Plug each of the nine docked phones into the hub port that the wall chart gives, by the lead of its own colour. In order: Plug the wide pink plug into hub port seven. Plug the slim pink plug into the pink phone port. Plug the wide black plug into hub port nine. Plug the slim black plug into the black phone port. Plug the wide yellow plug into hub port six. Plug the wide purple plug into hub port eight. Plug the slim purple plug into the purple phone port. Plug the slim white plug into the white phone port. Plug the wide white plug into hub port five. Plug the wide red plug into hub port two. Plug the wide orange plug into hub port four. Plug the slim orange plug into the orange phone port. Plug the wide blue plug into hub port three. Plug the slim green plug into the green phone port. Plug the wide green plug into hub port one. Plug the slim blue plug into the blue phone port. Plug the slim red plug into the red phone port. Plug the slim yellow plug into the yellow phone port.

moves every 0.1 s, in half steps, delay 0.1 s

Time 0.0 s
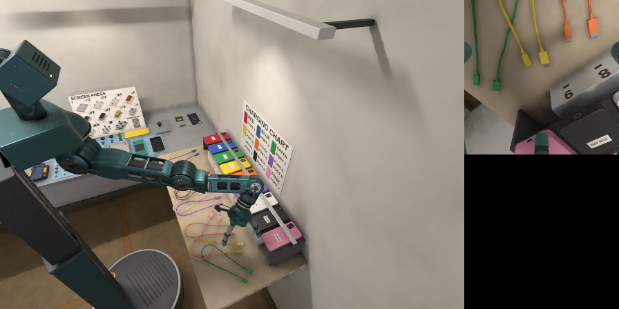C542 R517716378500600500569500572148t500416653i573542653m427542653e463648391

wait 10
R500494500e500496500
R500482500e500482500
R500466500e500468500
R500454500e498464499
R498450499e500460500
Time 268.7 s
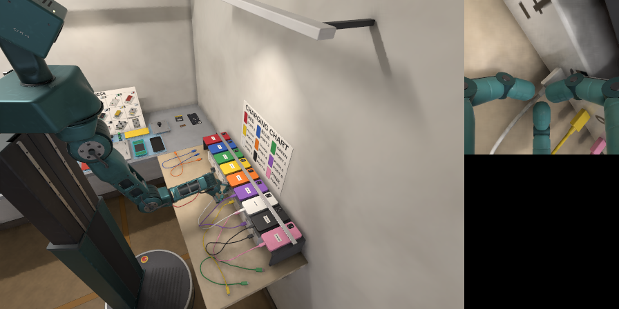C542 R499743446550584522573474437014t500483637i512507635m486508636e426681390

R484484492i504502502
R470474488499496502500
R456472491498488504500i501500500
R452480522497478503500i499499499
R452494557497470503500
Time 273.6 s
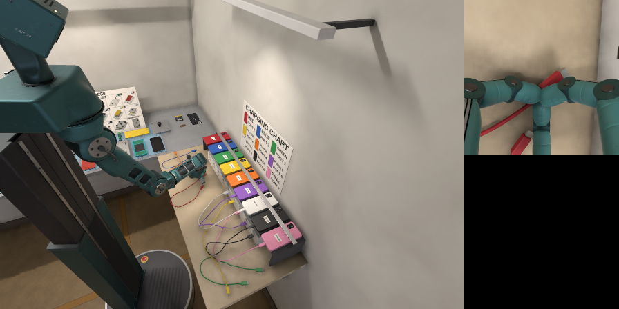C542 R466745480527589537596477485001t500491636i506503634m491505636e428677406

R446434497500522500500
R444436498500530500500t500513490i487492488m517490485
R452446500500534500500t500515489i485491486m519489483
R460454501500534500500t500515488i484491485m520489481
R460454501500534500500t500514489i486492487m518489483
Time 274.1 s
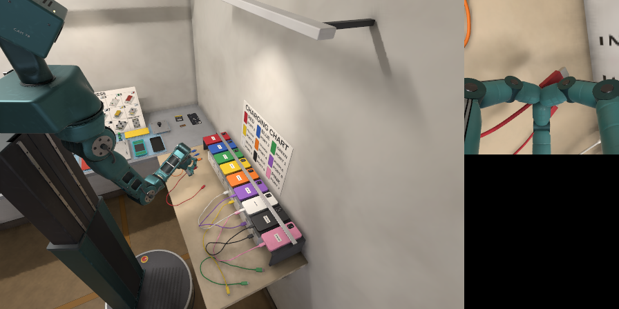C542 R453729479535589529589477462000t500491636i505503634m491505637e417681399

R453448501502534501500t500511492i489494491m515491488
R442440506502528501500
R437434517500522500500m515491487
R446446546t500512491
R465470567500504500500
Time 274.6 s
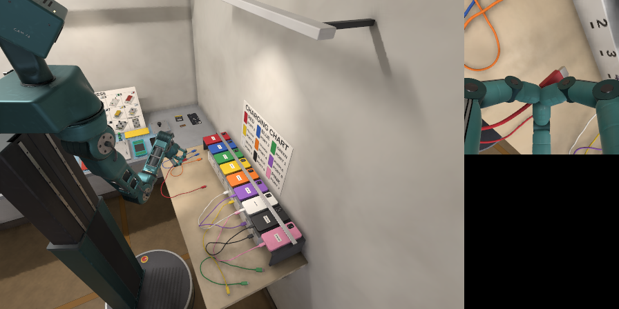C542 R438713484542589520577477440000t500491637i505503635m492505637e412681402

R507508562
R544542542i488493489m516491486
R566560515t500514489i486492487m518490483
R573564494501500498500t500515488i484491485m519489481
R574566483504500495500t500516487i484490484m520488480
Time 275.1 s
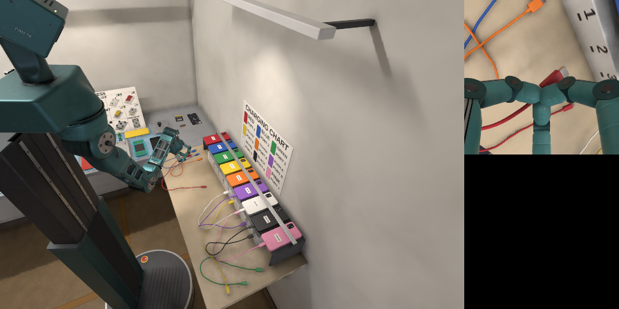C542 R446721493542589519576477440000t500491637i505503635m492505637e415678410

R571566480506500492500
R572566482505500489500
R571560489506500487500
R564548501
R553536509
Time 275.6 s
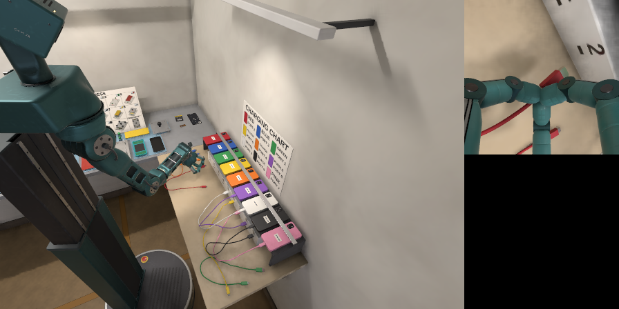C542 R465738490550584522574473438000t500491637i505503635m492505637e420678407

R540520514500500500500
R525510512499500502500
R513502506t500515489i485491487m519489483
Rt500512491i488493490m515491487
hold
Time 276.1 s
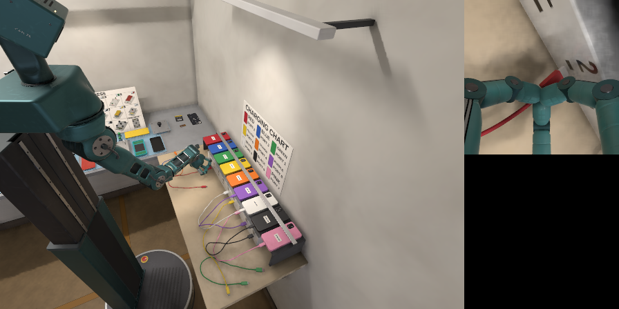C542 R473742492549584522574473438000t500491637i505503635m492505637e426675413

hold
R500500500
hold
R501502503498502499500
R503504503498502495500
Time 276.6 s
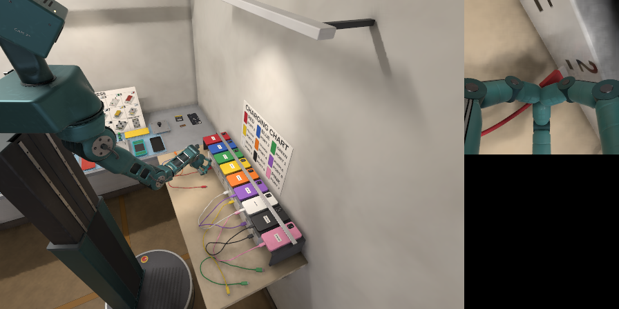C542 R473742492549584522574473438000t500491637i505503635m492505637e426675413

R505504504498502495500
R506502505
R510500507
R513498506
R514500504
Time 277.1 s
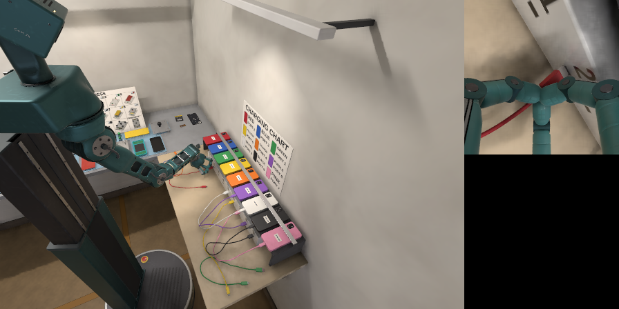C542 R475743494552583520572470438000t500491637i505503635m492505637e426673415

R517498506t500513490i487493488m517490485
R518498508t500514489i486492487m518489483
R519498511t500516488i484491485m520489481
R520498509t500516487i483490484m521488480
R518498508
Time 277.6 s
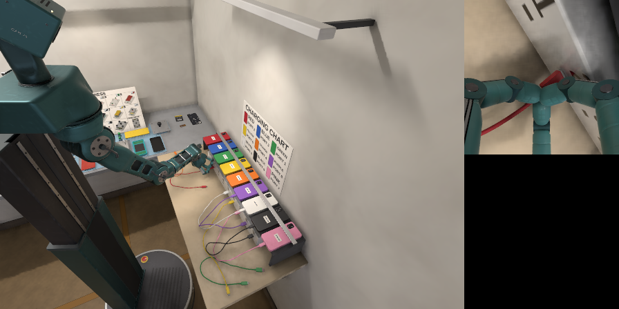C542 R477743494551584520573470438000t500491637i505503635m492505637e428672417

R511498505
R505496503
R502496501
R497500501
R498500499
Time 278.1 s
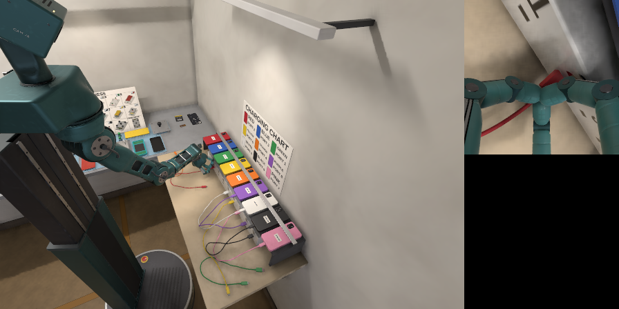C542 R477742494551583520572470438000t500491637i505503635m492505637e428672417

R498500499
Rt500513490i487492488m517490485
Rt500512491i488493489m516491486
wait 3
R496500498
hold
Rt500513490i487492488m517490485
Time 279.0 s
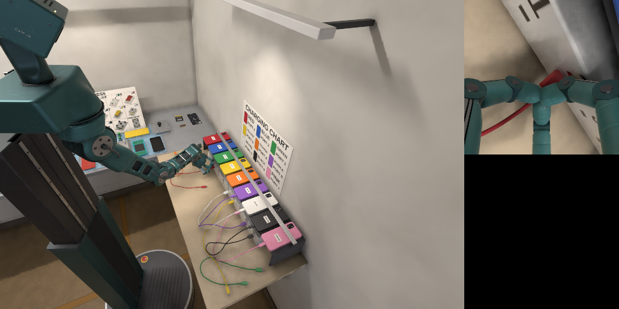C542 R477742494552583521572470438000t500491637i505503635m492505638e428672416

Rt500515489i485492487m518489483
Rt500516487i484491484m520488480
Ri483490484
Rt500511490i488493488m515491485
Rt500501496i499500497m504498494
Rt500494499i507504501m496503498
Rt500493499i508505501m494503499
Rt500493501m493504501
Rt500497501i504502501m496502501
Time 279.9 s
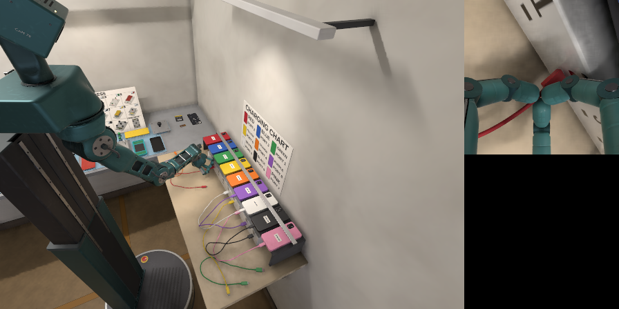C542 R477743494551583520573470438008t500486636i510506635m489506635e428673416

hold
R500498500t500501500i502501501m501500500
R495492497
R483484494i502501501
R467474489499498502500
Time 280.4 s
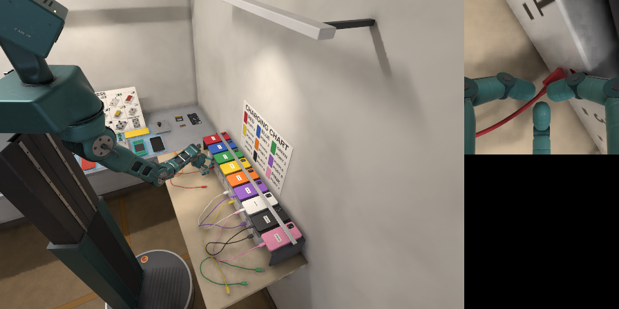C542 R476741494552583521572470438015t500484636i514508636m486508636e426674414

R455472493498496504500
R453482527497496505500i499500500
R453496564497496507500
R451506583498494510500
R448512580498494510500
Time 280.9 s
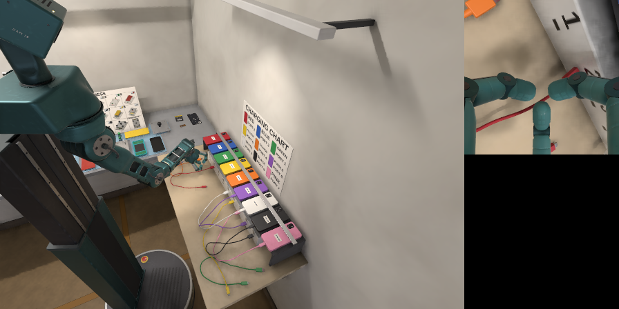C542 R465737499548585521575472440015t500484636i514508637m486508636e423673417

R453514569498494508500
R459516556499494506500
R469514539499494506500
R479510521
R491506509
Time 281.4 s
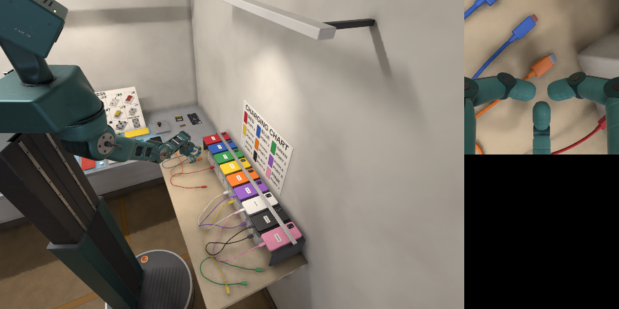C542 R453741516541589521580476445015t500484636i514508637m486508636e425658437

R497504503
hold
hold
hold
hold
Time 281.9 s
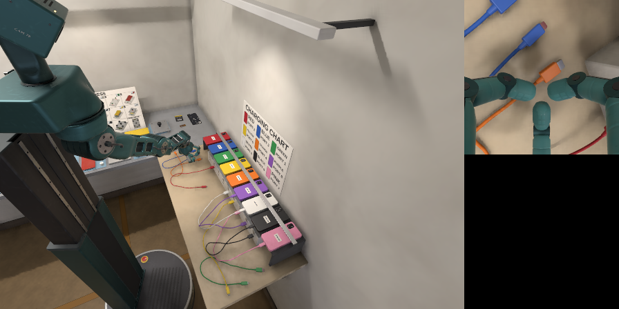C542 R452742518540589522581477445015t500484636i514508637m486508636e425655440

R503500499
hold
hold
hold
R500498500
Re498518490
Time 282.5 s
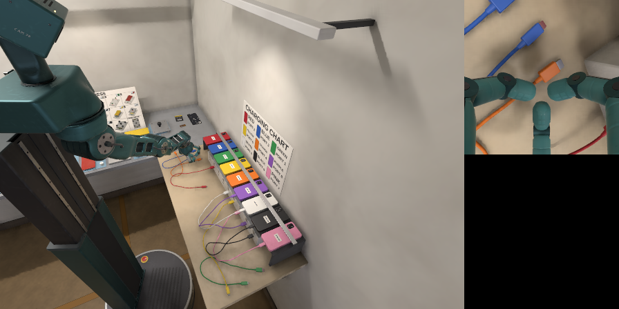C542 R452742517540589522581477445015t500484636i514508637m486508636e426655440

Re495536482
Re494548480
Re494552480
R500498500e495554482
R500498500e496552485
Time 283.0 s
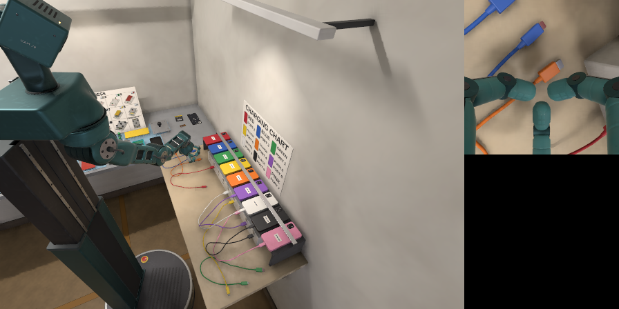C542 R452742517540589522581477446015t500484636i514508637m486508636e424664436

Re496550489
Re498548490
R500500500e498544495
Re499536497
Re499528497
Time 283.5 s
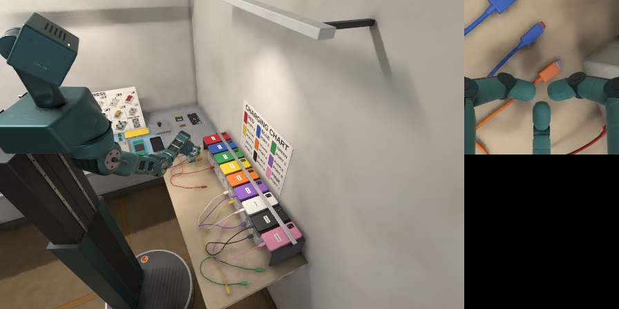C542 R452742517540589522581477445015t500484636i514508637m486508636e423678433

R500502500e500520500
Re500512500
hold
hold
R507514503500502500500
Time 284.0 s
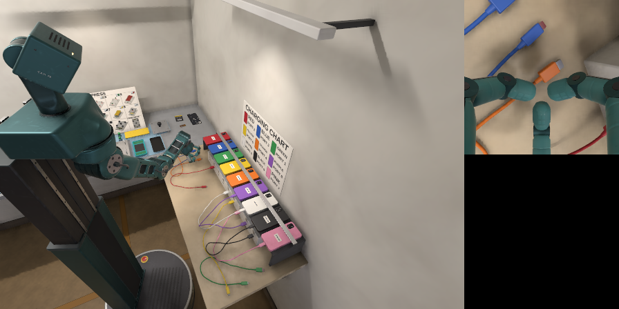C542 R452742518540589522581477445015t500484636i514508637m486508636e423682433

R515528507500506500500
R516530508
R513524506502502501500
R507518503502502501500
R504512500
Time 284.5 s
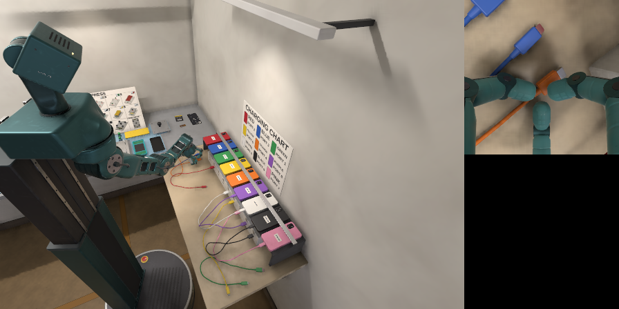C542 R455749519540589520579478443015t500484636i514508637m486508636e425679436

R503506499
hold
R500502500
R500502500
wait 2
R500502500
R500504500
hold
R500500500
hold
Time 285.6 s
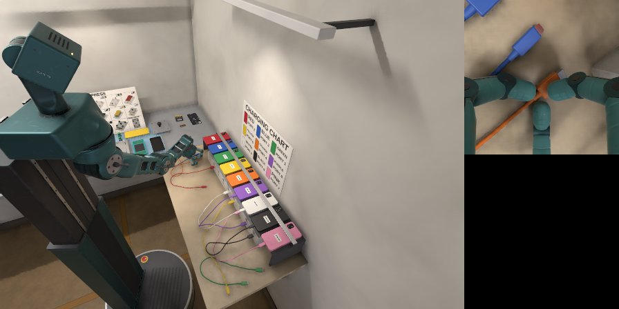C542 R456749519540589521579478443015t500484636i514508637m487508636e426678436

Rm499500501
hold
hold
hold
Rt500505500i496497500m504498500
R497502501498500499500t500504498i495497497m505497497
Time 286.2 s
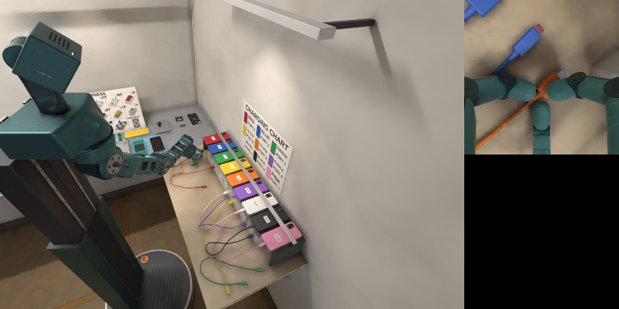C542 R456749519540589521579478442015t500485636i514508637m486508637e426678436

Rt500509494i488493491m512493491
R499502502t500513490i483490485m517490485
Rt500512492i486492489m515491488
Rt500508496i492495495m511493492
hold
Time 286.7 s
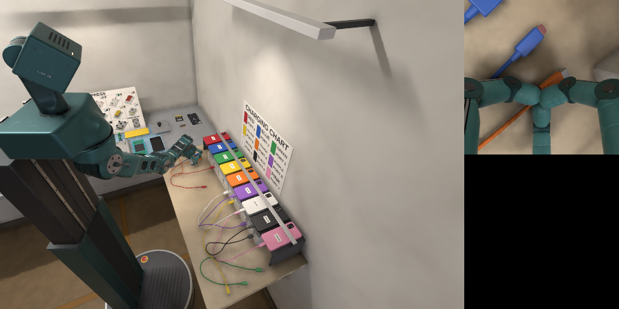C542 R455750519541589520579477443001t500490634i506503632m491505635e425678437

Ri493496495m511494492
Rt500507496i494496496m510494493
Rt500505497i495497498m508495495
R500498500t500506497i495497497m508495494
R496488500502502501500t500510493i490494492m513492489
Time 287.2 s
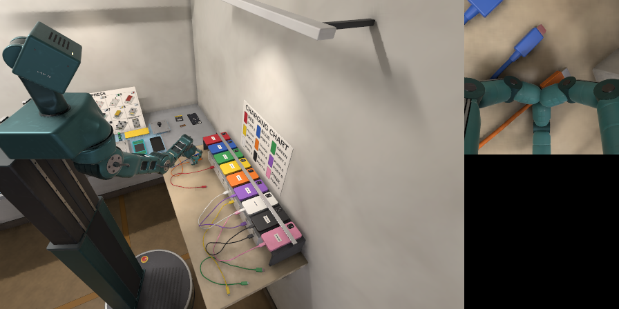C542 R455750519541589520579477443001t500490636i506503634m491505636e425678437

R487472500503504499500t500511492i488493490m515491487
R468454503t500512492
R450440508501502498500t500512491i487493489m516491486
R438430511t500513490i486492488m517490485
R430424514t500514489i484491486m519489483
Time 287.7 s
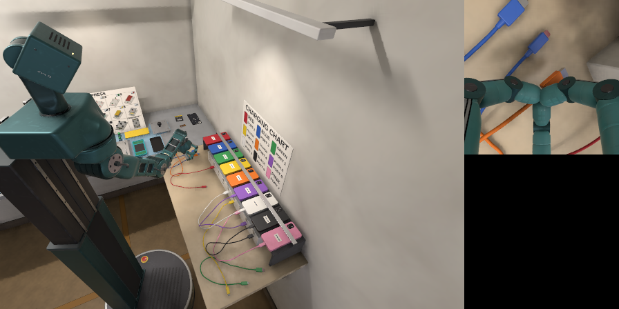C542 R447738520542588520577477441000t500491636i505503634m491505636e421681434

R427422515t500515488i484491485m519489482
R425422514501502498500
R428422513503502495500m520489481
R431420512505500489500
R435416512509500480500
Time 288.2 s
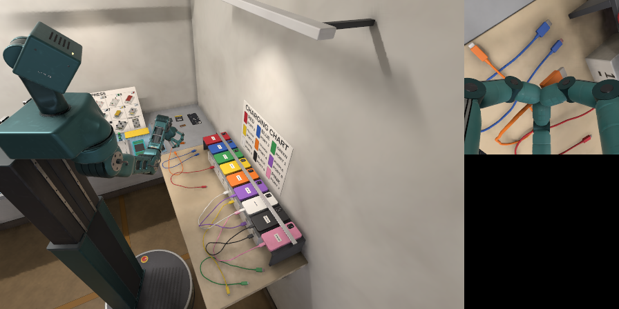C542 R428717524545587522576476440000t500491636i505503634m492505636e412680437

R442412511513500473500
R451410511514500469500
R461410508515500467500
R468414507513500466500
R472416507515500467500
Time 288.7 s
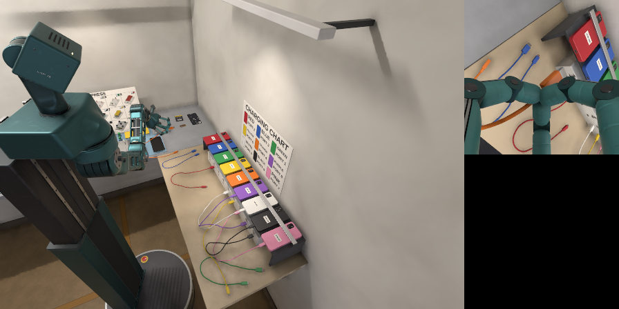C542 R415693527565569531568464436000t500491636i505503634m492505636e398678440

R474412508516500465500
R475408506516502465500
R477402503515502467500
R485400495513500471500
R504400482511500476500
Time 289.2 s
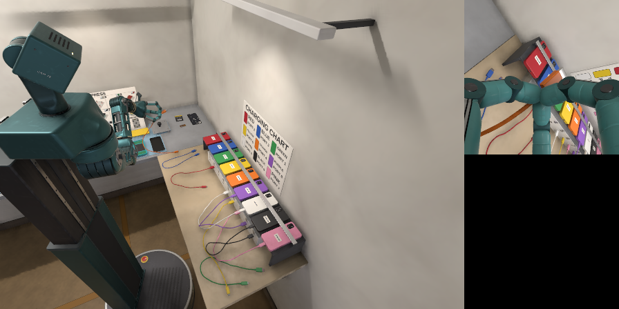C542 R409667529583541539555454430000t500491636i505503634m492505636e387673442

R523404469508500484500
R538412460504502491500
R542418456502504496500
R542424456501510498500
R539426458501520498500
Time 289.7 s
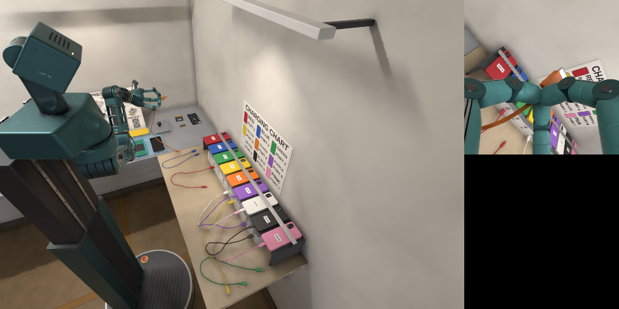C542 R417642519587530539549453427000t500491636i505503634m492505636e386669444

R539432458500530496500
R542438456501534494500
R545442450502534490500
R549442446502534486500
R550444444502534481500
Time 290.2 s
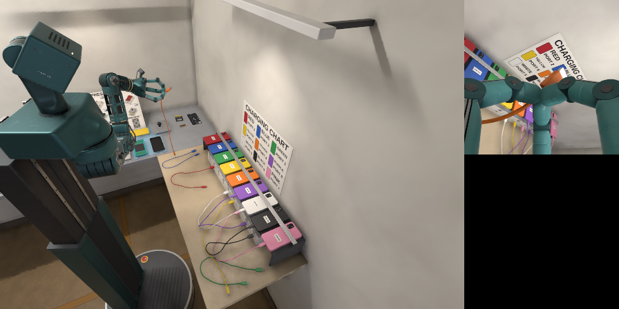C542 R428625506596524515525451416000t500491636i505503634m492505636e386660451

R551446442501530478500
R553452438499524478500
R554458435499518478500
R558466430498510479500
R560476426499506482500
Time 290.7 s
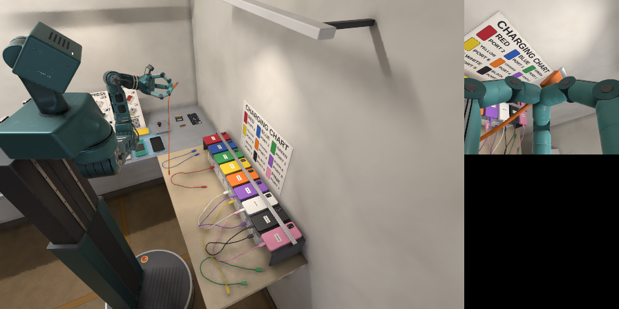C542 R443611489600505493496450414000t500491636i505503634m492505636e389659452

R562484423499504482500
R562492418499504484500
R562496418499508488500
R561500420499516493500
R557502423499524497500
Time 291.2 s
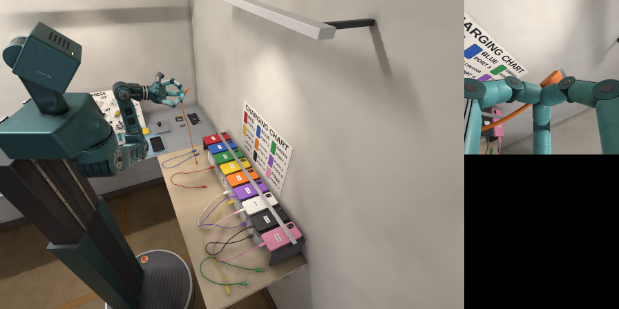C542 R459607467599491488485450415000t500491636i505503634m492505636e399668448

R557506425500528500500
R552510429500530500500
R547512436500532500500
R544518443502534501500
R540526450502534501500
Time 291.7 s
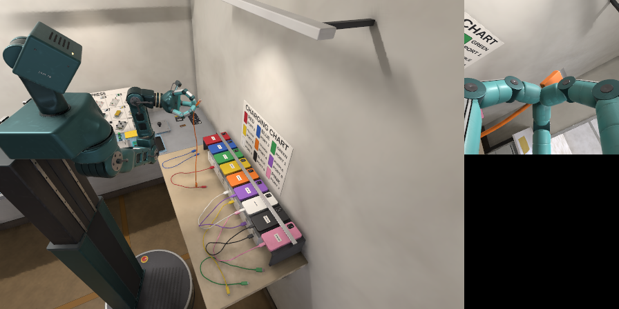C542 R473610447592491462463450422000t500491636i505503634m492505636e411671446

R535536457499530502500
R531544461501522503500
R526552468503512503500
R519556473504502506500
R514556480506494507500
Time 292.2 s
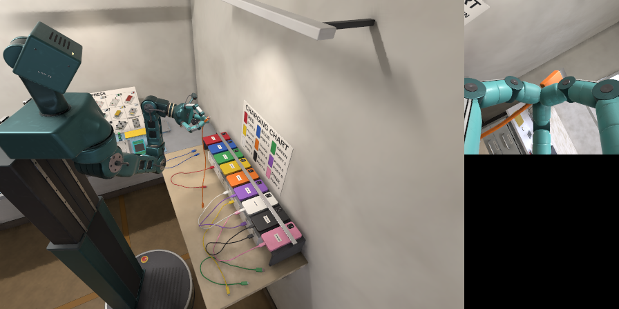C542 R482622436582493444449450431000t500491636i505503634m492505636e420678438

R511554485506490507500
R507548490504490506500
R503538495502492505500
R501524498
R503514499
